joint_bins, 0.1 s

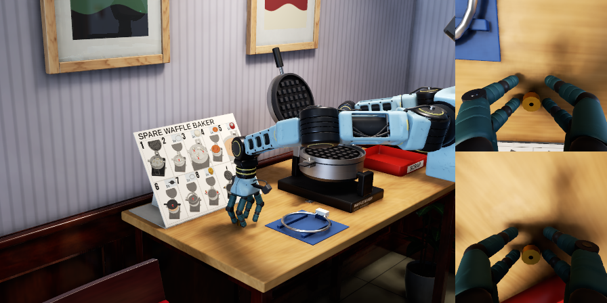R joints 81 28 -94 49 -90 78 -121, 612 -258 25, 0 0 -100, 79 -61 0, 33, tips 19 -25 131, 19 24 131, -19 24 131, -19 -24 131. L joints 100 60 -123 79 -80 67 108, 511 415 28, 0 0 -100, -4 100 0, 34, tips 19 26 131, 19 -25 131, -19 -24 131, -19 25 131. Torso joints 662. Base. Camera -495 1502 664, 68 -68 -28, -71 -71 1

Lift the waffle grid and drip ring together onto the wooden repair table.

132 130 129 132 128 132 130 80 128 128 128 128 128 128 128 128 128 128 128 128 133 130 129 130 128 133 128 82 128 128 128 128 128 128 128 128 128 128 128 128 128 128 128 128
